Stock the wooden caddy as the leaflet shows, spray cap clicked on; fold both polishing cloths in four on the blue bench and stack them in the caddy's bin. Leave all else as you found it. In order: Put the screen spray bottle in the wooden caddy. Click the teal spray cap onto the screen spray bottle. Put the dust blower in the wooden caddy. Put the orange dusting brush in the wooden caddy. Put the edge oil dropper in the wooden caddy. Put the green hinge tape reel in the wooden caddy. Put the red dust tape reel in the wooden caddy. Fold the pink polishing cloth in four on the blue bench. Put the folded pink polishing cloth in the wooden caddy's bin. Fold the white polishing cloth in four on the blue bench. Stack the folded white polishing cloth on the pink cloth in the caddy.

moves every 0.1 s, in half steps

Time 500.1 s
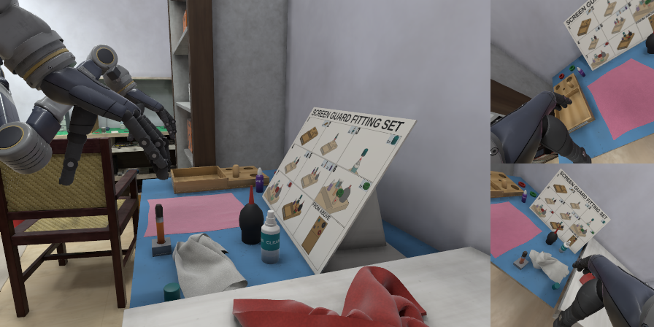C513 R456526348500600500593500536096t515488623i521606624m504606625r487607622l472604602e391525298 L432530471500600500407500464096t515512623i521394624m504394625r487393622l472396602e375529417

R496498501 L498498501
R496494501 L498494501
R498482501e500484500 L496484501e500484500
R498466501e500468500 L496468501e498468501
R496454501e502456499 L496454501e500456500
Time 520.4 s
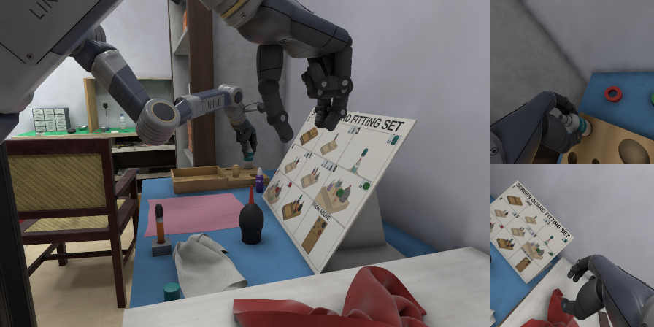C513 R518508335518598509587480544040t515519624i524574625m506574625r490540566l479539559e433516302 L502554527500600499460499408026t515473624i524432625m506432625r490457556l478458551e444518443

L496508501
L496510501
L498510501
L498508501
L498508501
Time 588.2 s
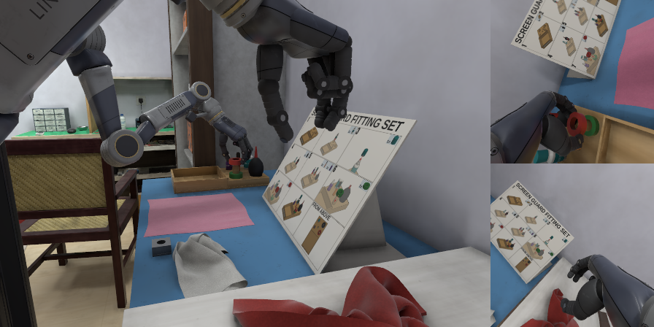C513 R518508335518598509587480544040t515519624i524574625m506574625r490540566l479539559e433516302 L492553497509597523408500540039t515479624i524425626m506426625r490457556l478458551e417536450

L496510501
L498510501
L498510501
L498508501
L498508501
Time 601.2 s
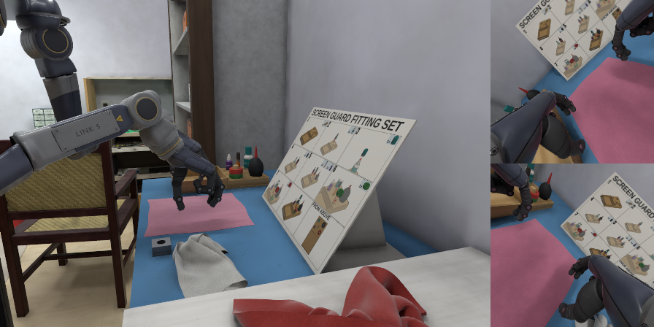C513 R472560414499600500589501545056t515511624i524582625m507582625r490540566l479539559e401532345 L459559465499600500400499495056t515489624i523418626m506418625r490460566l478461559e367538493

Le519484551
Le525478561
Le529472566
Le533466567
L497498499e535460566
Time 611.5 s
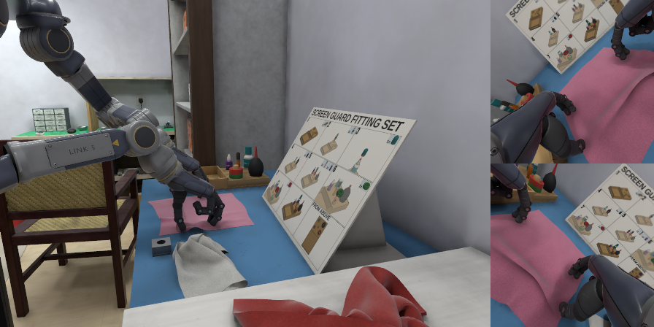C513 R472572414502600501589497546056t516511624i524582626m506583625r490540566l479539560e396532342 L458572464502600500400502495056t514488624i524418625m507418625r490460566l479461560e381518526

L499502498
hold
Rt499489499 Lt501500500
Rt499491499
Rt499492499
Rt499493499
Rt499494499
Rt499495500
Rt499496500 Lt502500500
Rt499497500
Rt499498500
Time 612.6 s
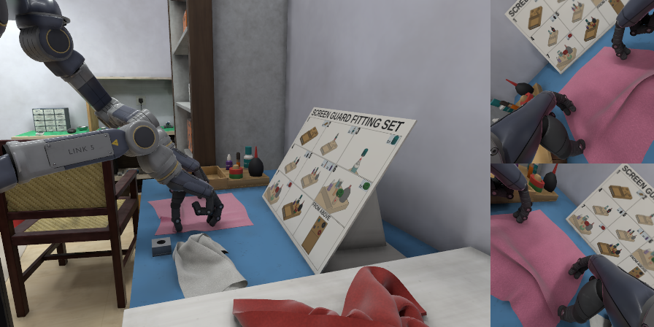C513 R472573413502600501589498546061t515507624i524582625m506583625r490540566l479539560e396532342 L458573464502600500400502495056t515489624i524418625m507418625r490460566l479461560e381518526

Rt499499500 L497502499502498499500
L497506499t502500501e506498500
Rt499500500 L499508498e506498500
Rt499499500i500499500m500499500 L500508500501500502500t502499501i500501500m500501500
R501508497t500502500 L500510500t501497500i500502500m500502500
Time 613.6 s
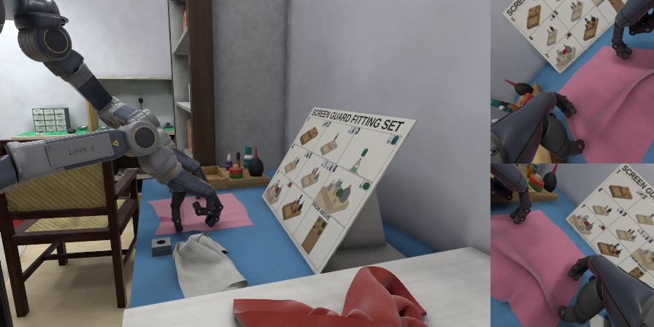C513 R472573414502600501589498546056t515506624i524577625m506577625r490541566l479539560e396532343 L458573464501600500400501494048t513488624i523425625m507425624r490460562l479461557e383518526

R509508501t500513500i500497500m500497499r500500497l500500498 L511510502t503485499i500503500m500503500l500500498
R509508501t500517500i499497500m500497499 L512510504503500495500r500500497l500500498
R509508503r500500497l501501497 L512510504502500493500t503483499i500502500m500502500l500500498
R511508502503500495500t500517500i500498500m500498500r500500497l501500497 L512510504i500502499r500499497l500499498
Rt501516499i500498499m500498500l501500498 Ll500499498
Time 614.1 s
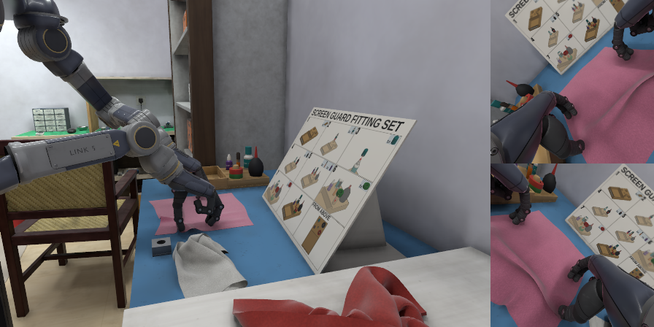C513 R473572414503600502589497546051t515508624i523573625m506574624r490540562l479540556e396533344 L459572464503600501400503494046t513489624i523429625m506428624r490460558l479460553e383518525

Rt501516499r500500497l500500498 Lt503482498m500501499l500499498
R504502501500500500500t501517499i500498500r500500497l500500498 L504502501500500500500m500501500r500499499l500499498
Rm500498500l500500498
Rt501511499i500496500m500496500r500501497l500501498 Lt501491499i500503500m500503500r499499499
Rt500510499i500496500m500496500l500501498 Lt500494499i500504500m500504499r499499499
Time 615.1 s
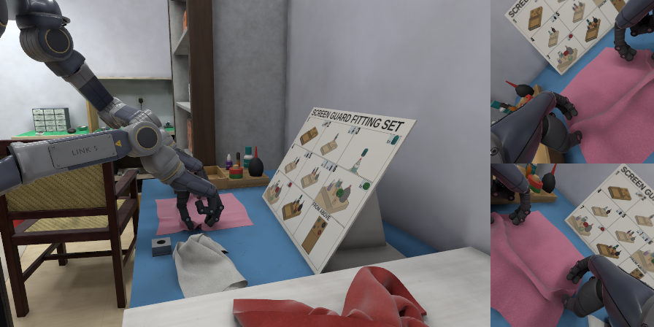C513 R474572414503600502589497546029t515525624i524569625m506569625r490540565l479539559e396533344 L460573464503600500400503494029t515473624i524430626m506429625r490459565l479461558e383518525

R505510503503500495500r500500502l500500502 L505508503500500494500t500502500i500502500m500502500r500500502l500500502
R504510501501500496500 Lt500502500i500501500
R504512499 L503510503
L503510503500500500500
hold
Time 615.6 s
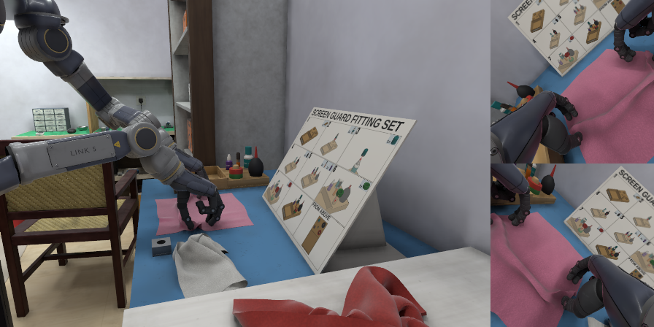C513 R474572415505600503589495546031t515523624i523569625m506569625r490540566l478539560e396533344 L460572464505600500400505494029t515476624i524432625m506431625r490459566l479461559e383518525

Rt500504500i500498500m500498500 Lt500498501i500502500m500502500
Ri500499500l500500499 L503508503t501497500
R504510499t500508499i500498500m500497499r500501498l501500497 Lt501493499i500504499m500504499r500500497l500500498
R506510500t501511498i500497500m500496499r500500497 L505508503t501489497i499506498m500505498l501500497
R507510502500500500500t501509498m500498499l501501497 L508508504t501492498i500504499m500503499r500500497
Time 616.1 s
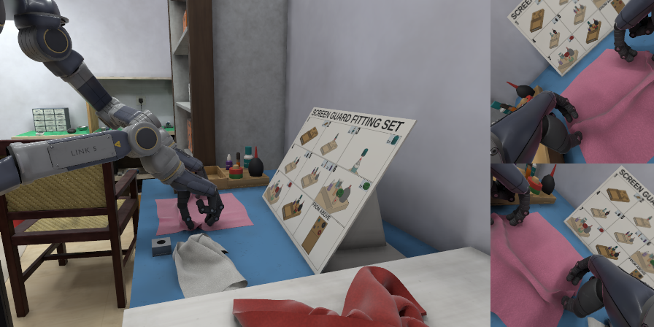C513 R474572415504600502589495546027t515524624i523566625m506565624r490540563l479539557e396533344 L461573464505600500400505494020t515472623i523437624m506436624r490459563l479461557e383518525

R509510501t501512497i500497499m500497499r500500497l501500498 Lt501490498i500503500m500503499r500500497l501499497
R509510501t501510499i500499500m500499500r500500497l500500498 L507506502t500496499i500500501m500501500
R509510503t500499500i500497500m500498501r500500504l500499504 L509506501t501493499i500501500m500502500r500500497l500500498
Ri500498501m500498502 L509506503t500495500m500500501r500499497l500500498
R507510502499500498500i500497500m500497501 L509506503t501492499i500502500m500502500l500500498
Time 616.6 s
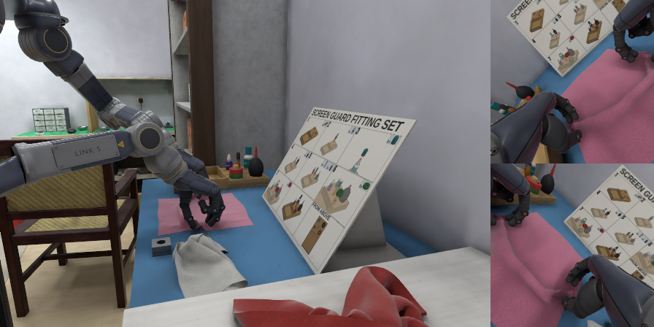C513 R475572415504600502589495546025t515523624i523562625m506562625r491540566l479539559e397533345 L462572464505600500400505494019t515472624i523439624m506438624r490459559l479460554e384518525

R507510502i500496500m500496500 L509506503t501493499i500501500m500501500r500499497l500499498
R507510502t500501500i500496500m500495500 L509508503t501489498i500503500m500503499l500499498
R507510502t500501500i500496500m500495500 L509508503t501492499i500501500m500501500r500499498
R507510502i500496500m500495500 L509508503t501490498i500502500m500502500l500499499
R509512501i500496500m500495500 L509508503t501490498i499502500m500502500r500499499
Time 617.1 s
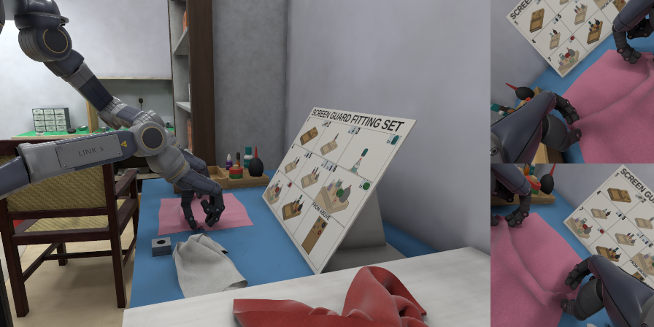C513 R476572416504600502589495546023t515518624i523556625m506555625r491540566l479539560e398534346 L463573464505600500400505494013t515469624i523441625m506441624r490458556l478459551e385518525

Rt500503500i500496500m500495500 Li499503499m500503499
Ri500495500m500495500 Lt501490497
Ri500495500m500495500 Li500503500m500502500
Ri500495500m500495500 Li500502500
Rt500505500i500496499m500498500 Lt500495499
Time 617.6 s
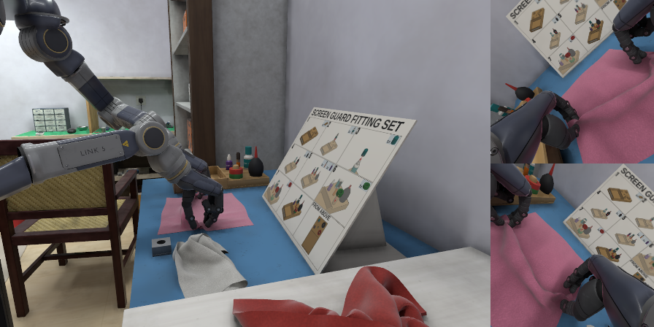C513 R477572416504600502589496546017t515517624i524550626m506548626r491540566l479539560e398534347 L464573465506600500400506494001t516460621i523444624m506444624r490457556l478458551e385518524

Rt500511499m500498498r500500499l500500499 Li500502499m500501499
Rt501516498i499497498m500496497r500500497l500500498 Lt500497500
Rt501519497i499498499m499495497l501500497 Lm500502500
Rr500500497
Rm500497500r500500497l501500497 Li500502500
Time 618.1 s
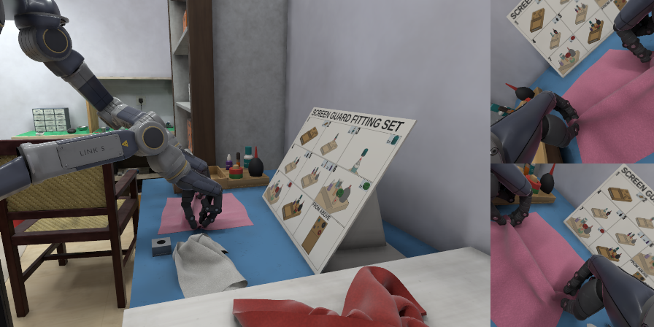C513 R476572416503600502589496546006t515520624i521540622m505543622r491540563l480539557e398534347 L464573465506600500400506494000t516459622i523444624m507444624r490457556l478458551e385518524

Rt501517497 Lt500497499i500503499
Rt501517497i501502501m500499500r499500497l500500498 Lm499502499
Rt501517498r499500497l500500498 Lm499503499
Rl500500498
Rt501516497r500501497l500501498
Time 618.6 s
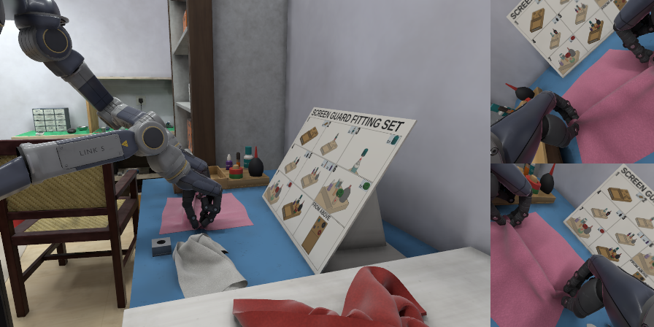C513 R476572416504600502589496546003t515523625i522541622m505541623r490540559l479539553e398534347 L464573465506600500400506494000t515459622i523445624m506445624r490457556l478458551e385518524

R506510500t501517497l500501498
R504510501
R502508499r500501499l500501499
R502506499
Rr500501499l500501499
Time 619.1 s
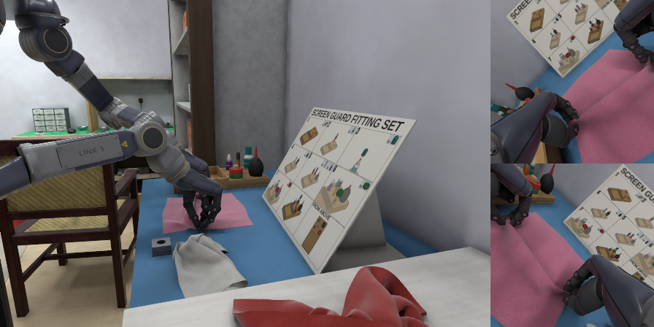C513 R477572416504600502589495546000t515529624i522543623m506542623r490541557l478541552e398534346 L464573465506600500400506494000t515459622i523445624m506445624r490457556l478458551e385518524

R504504501r500501499l500501499 Lt501496499
hold
Rr499502499
R500504500500500500500 Li499503500
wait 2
Rt501511497
Lt501495499i500503499
R499506498 L498504501501500502500t501496499i500502499
R492506496501500497500t500510498i501503501m500504501r500499502l501499502 L496506501
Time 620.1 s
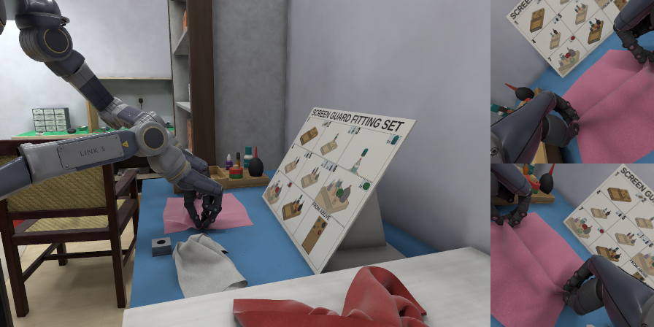C513 R477572416504600502589495546000t515530624i522543623m506543623r490543556l478542551e398534346 L464573465505600500400505494000t515459623i523446625m506446624r490457556l478458551e385518525

R487508494t500506500i502512503m501513502r500498506l501498505 L496506499501500502500t500497499
R490508495t500503501i502515503m501516502r501496508l501498508 L491506499t500501500i499500500m501499500r500501502l500501501
R492506496i501514502m501514502r500498508 L491506499t500507501i500495500m501494501r500501503l500501503
R492506496t500495501i500515500m500510501 L489506499t500510502i500493501m501492502r500501506l501502507
R492506496t500495501i500508499m500503500r500500502l500500502 L489506499t500511502i501492501m500492502r500501505l501502507
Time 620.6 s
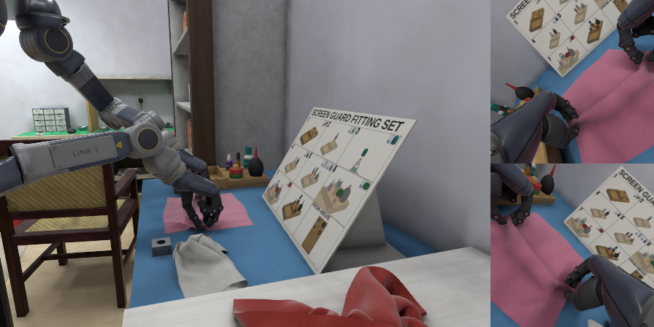C513 R475572415505600503589494546006t515537624i524556627m507560626r490540565l479539558e396533344 L463573465505600500400505494003t515461622i523442625m506442624r490458558l478459553e384518525

R492506496t500489501i500511498m500505500r500500501 L491504499501500502500t499514502i500491501m500492501
R492506496t500487501i500504499m500503499 L491506499t499516502i500491500m500491500r500500502l500500502
R492506496t500481502i500505500m500506500 L492506501501500502500t499518502i500490500m500490500r500500502l500500501
R490504495t500480502 L489506499t499519502i500491500
R490504495t500477501i500504500m500506500 L487506500t499521502i500496500r500500502
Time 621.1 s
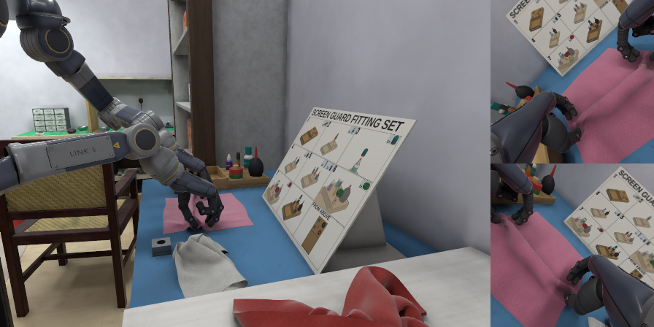C513 R474573414505600503589494546022t515531623i524568625m507568625r490540566l479539560e395532343 L462573465504600500400504494026t515470623i523428625m506429625r490459564l478461559e383518525

R490506495499500503500t500477501i500504500m500505500 L487506498t499523501i500498500m500497500
R490506495t500478501i500505500m500505500 L489506498t499522501r500501502
R491506497t501478500i500506500m500506500 L489506499501500502500t500523500i500497500m500495500
R491506497t501480500i500505500 L487506500t500520500
R490506495t501479499i500506500m500506500 L487508500t500519499i500495500m500495500
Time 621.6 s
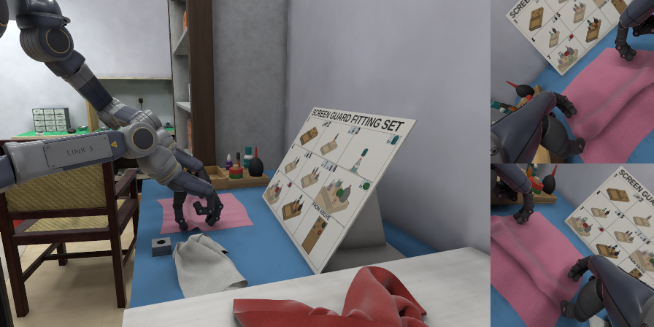C513 R472572414504600503589495546047t515514623i524575625m507576625r490540566l479539560e395532342 L460573465504600500400504494049t515488624i523424625m506424625r490460566l478461560e382518525

R490506495 L489506498
R490506495t500483499i500505500m500505500 L489506498t500516499i500495500m500495500
R490506495498500501500t500487500 L489506498i500496500
R490506495t500490500e508492485 L489504499500500500500t501508500
R492502496t499493500i500501500e513488481 L491502499t500505500e501496504
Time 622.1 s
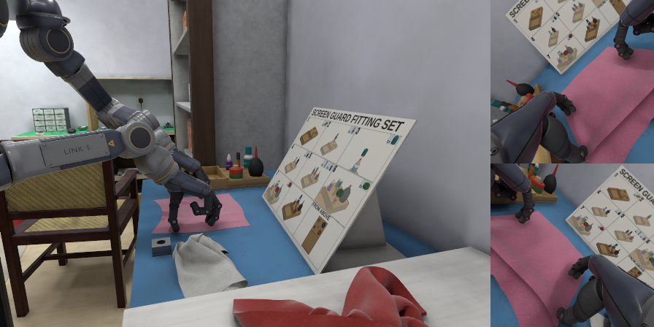C513 R471572413504600502589496546063t516504624i524581625m507582625r490540566l479539560e396531340 L458573464503600500400503494066t515499623i523418625m506418625r490460566l478461560e381519525

R496498499t499495500e513490487 L496498499t500501500
R501494502t499499500 L501494497t500499500
R504492507t499504500 L508492497t500496500
R508496510t500510500 L511496496t500491501
R507500508t500510500 L510500499t500491501
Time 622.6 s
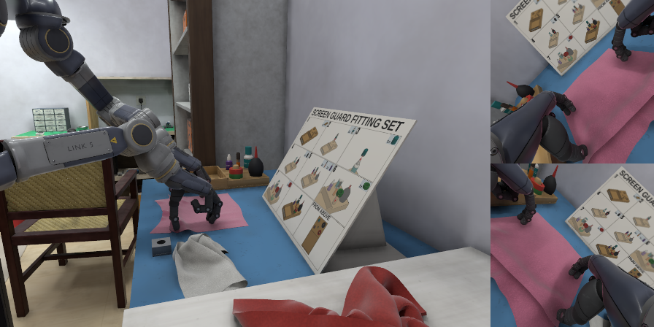C513 R472572414504600502589496546064t515503624i524582625m507582625r490540566l479539560e398530340 L460572464503600500400503494064t515496624i523418625m506418625r490460566l478461560e383518525

R504502505 L506504498
R501504502 L502504499t500496500
Rt500502500
R498500501 Lt500498500
Lt500498500
hold
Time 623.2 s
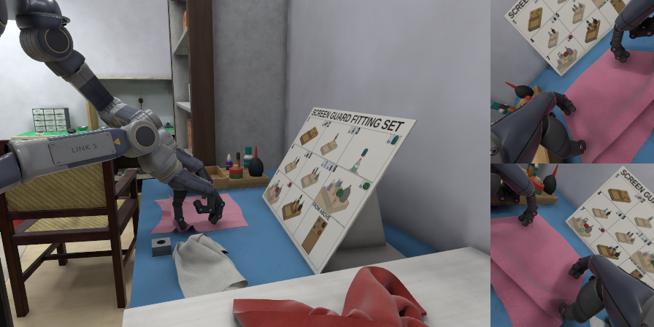C513 R473572415504600502589496546056t515511624i524582625m507582625r490540566l479539560e398531341 L461572464503600500400503494057t515490624i523418625m506418625r490460566l479461560e384518525

hold
Lt500498500
R499500498 L499500498
L499502498t500497500
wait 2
R497496499 L496496499
R496494499 L491492499499500498500
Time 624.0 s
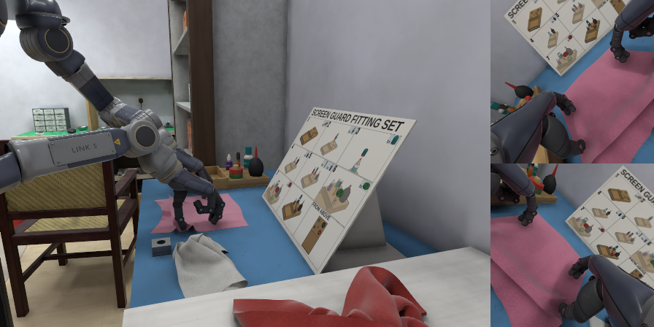C513 R473572415504600502589496546056t515511624i524582625m507582625r490540566l479539560e398531341 L460572463503600500400503494055t515488624i523418625m506418625r490460566l478461560e384518525

R493496498 L487494500t500499500
R488500496 L485500499t500501500
R491504497 L489506499
R496508499 L496508499
R498508501 L497508499t500501500
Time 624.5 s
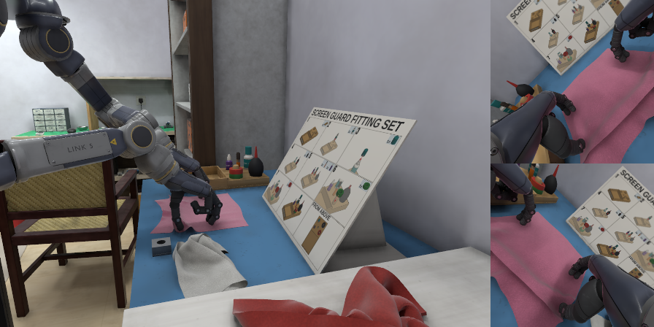C513 R471572414504600502589496546056t515511624i524582625m507582625r490540566l479539560e398530339 L458572463504600500400504494055t515488624i523418625m506418625r490460566l478461560e382519525

Lt501500500
R502506499t501505500i500497500m500497499r500501499l500500499 L500506500t501495500i500502500m500502500r500499499l500500499
R503506501t500504501m500497500r500501500l501500500 L503506501t501497500i500503500m500503500l501500500
R503506503i500499500m500499500 L504506501501500497500i500502500m500501500
R505506503t501510500i500497500m500497500r500500498l500500498 L507506502t501491500i500503500m500503500r500500498l500499498
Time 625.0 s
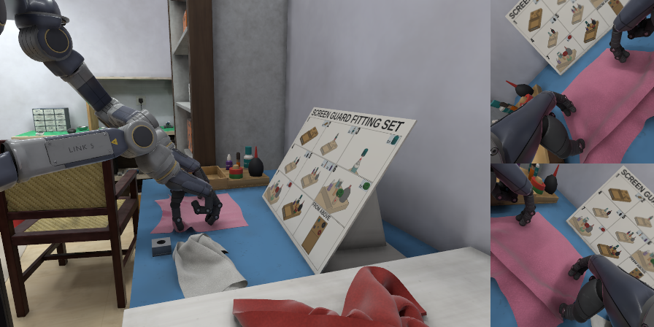C513 R471572415503600502589496546054t514510624i524579625m507580625r490541566l479539560e398530340 L458572463504600500400504494053t514488624i523420625m506420625r490459566l479461559e382519525

R507506502t502513499i500496500m500496499r500500497l500500497 L507506502t501499500i500504500m500504500r500500501l500500501
R507506502t501511499i500498500m500498500 L507506502t501495500i500502500m500502500r499500500l500500501
R507506502t501514499i500497500m500497500r500500497l501501497 L507506502t501489500i500503500m500503500r500500498l500500499
R508506504501500497500t501511499r500500497 L507506502r500500497l501500497
R508506504t500501500i500495500m500496500r500500504l500499503 L509506501t502485499i500503500m500503499r500500497l501500497
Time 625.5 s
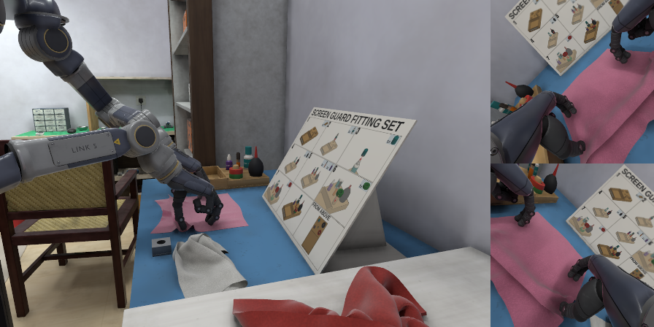C513 R472572415503600502589496546046t514514624i524575625m507575625r490540561l479540555e399531341 L459572463503600500400503494051t514490625i523424625m506424625r490459564l479461558e383519525

R508506504i500495500m500496500r500500505l500499504 L509506503t502488499i500501500m500501500r500500497l501499498
R508506504t501500500i500495500m500496500 L509506503t502485499i500502500m500502500r500500497l500500498
R507506502501500497500i500495500m500496500r500500501 L509506503501500496500t502489499r500500497l500500498
R507506502t501502500m500496500 L509506503t502486499i500503500m500503500r500500497l500500498
Rt501506500i500499500m499500500 L509508503t501489499i500502500m500501500l500499498
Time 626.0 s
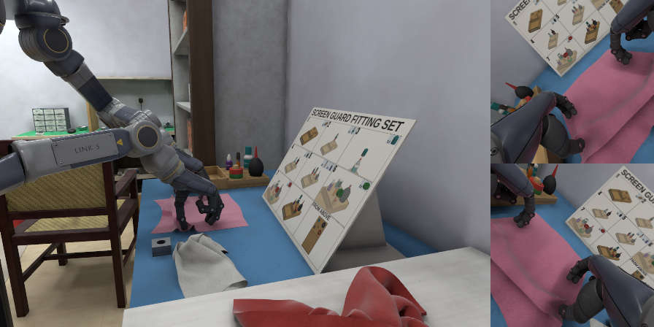C513 R474572416504600502589496546045t514509624i524568625m507569625r490540566l479539559e399531342 L461572463504600500400504495044t514486624i523427625m506427625r490460560l479460554e384519524

R507506502t501512500i500498500m500499500r500500498l500500499 L509508503t501486498i500503499m500502499r500499498l500499498
R508506504t501503500i500495500m500496500r499500500l500500501 L509508503t501488499i500501500m500501500r500499498l500499498
R508506504m500496500r500500501 L509508503t502486499i500502500m500502500
R509506503501500497500t501503500i500495500m500496500r500500501l500500501 L509508503t502489499i500500501m500501500r499499499l500499499
Rm500496500 L509508503t502485499i500502500m500502500r499499499l500499499
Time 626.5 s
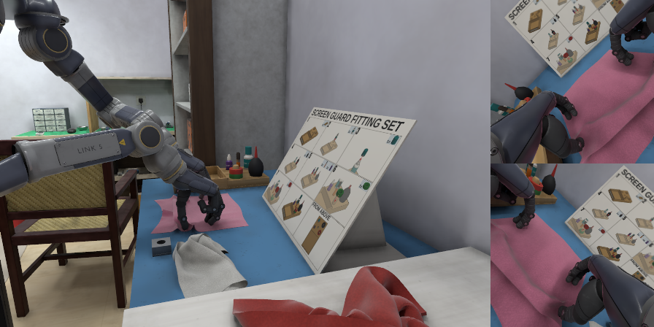C513 R475572416504600502589495546043t514506624i524563625m506565625r490540566l479539560e400532343 L462572463504600500400504495041t514485624i523430625m506429625r490459557l478459552e385519524

R507506502t501505501i500496500m500496501 L509508503t502487499i500501500m500501500
R508506504m500496500 L509508503t502485498i500502499m500502499r500499499
R508506504t501505500i500496500m500495500 L511508502t501488499m500501500
R507508502t501504500i500499500m500497500 L511508502t502486498i500502500m500502500
R507508502t501510500i500498499m500499499r500500499l500500499 L509508503t501489499i500500501m500500501r500499500
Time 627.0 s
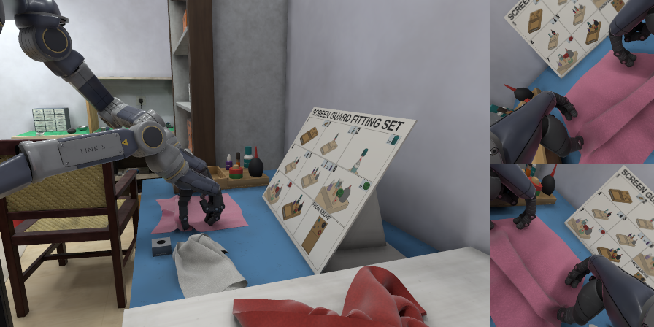C513 R476572417504600502589495546041t514502624i524558625m506559625r490540566l478539560e401532344 L463572463504600500400504495035t514482624i523432625m506431624r490457556l478458551e386518524

R508506504t501504500i500496500m500497500r500500499 L509508503t502486498i500502500m500502500
R509506503i500496500m500496500r500500501 L509508503t502485498i500502499m500502499
Ri500496500r500500501l501500500 Li500503499m500503499
Ri500495500m500495500
Rt500505500i500495500m500495500 Lt501488498i500502500m500502500
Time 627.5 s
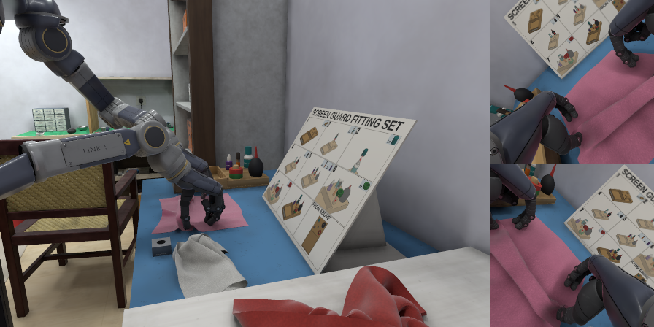C513 R477572417504600502589496546037t515502624i524553625m506554625r490540566l479539559e402532344 L464572463504600500400504495026t515476624i523435624m506434624r490457556l478458551e386518523

Ri500495499m500495500 Lt501489498m500502500
Ri500495499m500495500 Lt501490498i500502500
Rt500506501i500499500m500499500 Lt501490498m500502500
Rt500511501i499498500m500499499r500500499 Li500502500m500502500
Rt500505500i500499500m500498500 Lt501493499
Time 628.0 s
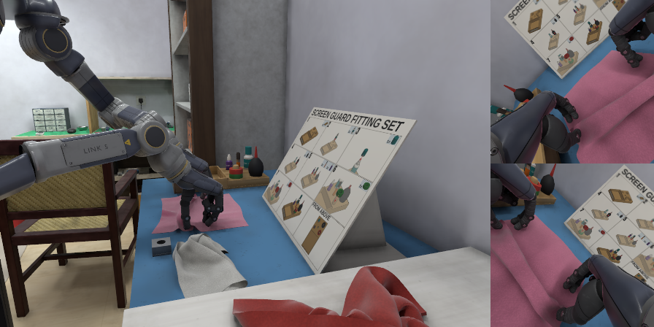C513 R477572417504600502589495546032t515502624i524548625m506549625r490540566l479539559e402532344 L464573463505600500400505494017t515469623i523437624m506437624r490457556l478458551e386518523

Rt500509500i499499499m500498499 Lt501493499i500502500m500502500
Rt500514500i499498499m499496498r500500498l500500498 Li500502500
Rt500505500i500501500m500499500r500500499l500500499 Lt501493499i500502500m500502500
Rt500510500i501502500m500498500r500500501l500500501 Lt501493499i500502500m500502500
Ri502504502m501502502 Li500502500m500502500
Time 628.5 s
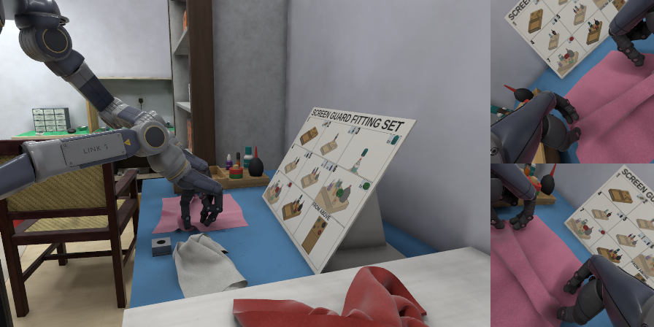C513 R477572417504600502589496546026t515503624i522542623m506546624r490540565l479539558e401532344 L464573463505600500400505494012t515467623i523440624m506440624r490457556l478458551e386518523

Rt500514500i501502501m500501500r500500501l500500501 Lt501493499i500502500m500502500
Rt501520499i500501500m500498498r500500497l500500498 Lt501493499i500502500m500502500
Rt500514500i501502501m500499500r500500499l501500500 Lt501493498i500502499m500502499
Rt501517499i501500500m500497499r500500499l500500499 Lt501492498i500503500m500502500
Rt500512500i501505502m500502501r500500502l500500501 Lm500502500
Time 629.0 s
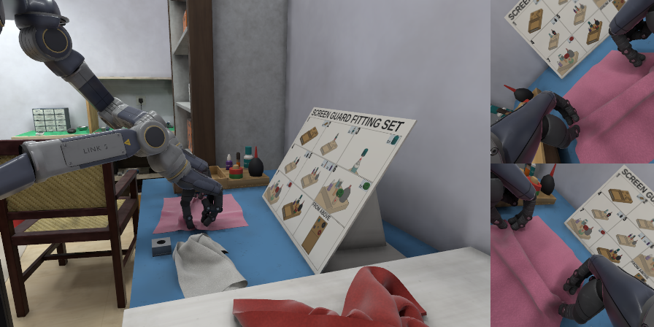C513 R477572417504600502589496546021t515509624i523545624m506545624r490540565l479539559e401532344 L464573464505600500400505494004t516462623i523443624m506443623r490457556l478458551e386519523

Rt501517499i500501500m499499499r500501500
Rt501521498i499498499m499498499r500501498l500501498 Lt500496499i499502500m500502500
R503508501t501521498m499496499r500500497l501500497 Lt500496499i499502499
Rt501518498i499497499m500497499r500500497l501501497 Lm500502499
Rr500500497l501501498 Lt500495499i500502499m500502499
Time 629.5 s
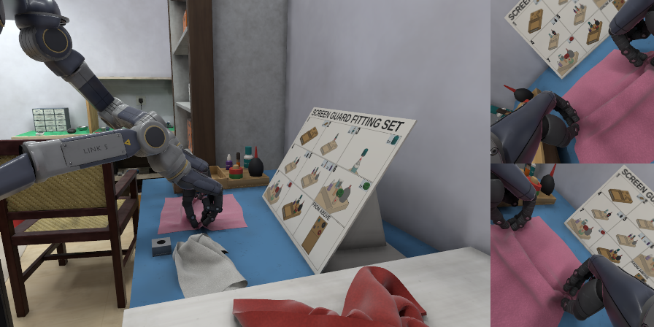C513 R477572417504600502589495546006t515521624i523543623m505542623r490540563l479540556e401532344 L465573463505600500400505494000t516459622i523445624m506445624r490457556l478458551e386519523

Rt501513498i499498499r500500497l500500498
Rt501513498r500500497l500500498
Rt501512498r500500497l500500498
Rl500501498 Lm500502499
Rr500501498l500501498
Rl500501498
